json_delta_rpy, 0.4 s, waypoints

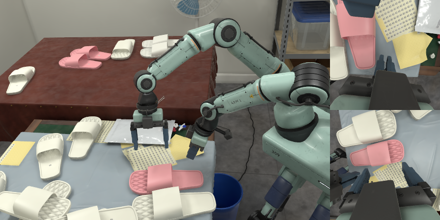R 430 -331 140, 16 23 -96, 81 -58 0, 94. L 306 -270 64, 22 -27 -94, -77 -64 0, 10. Camera 822 404 869, -43 -69 -58, -81 58 -8

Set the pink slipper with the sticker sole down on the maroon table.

{"right": {"position": {"x": 4.4, "y": 38.7, "z": -45.6}, "rotation": {"roll": 0.4, "pitch": -0.7, "yaw": 0.7}}, "left": {"position": {"x": 41.7, "y": 49.2, "z": -12.3}, "rotation": {"roll": 0.5, "pitch": -0.1, "yaw": 2.0}, "grip": 0.08}}
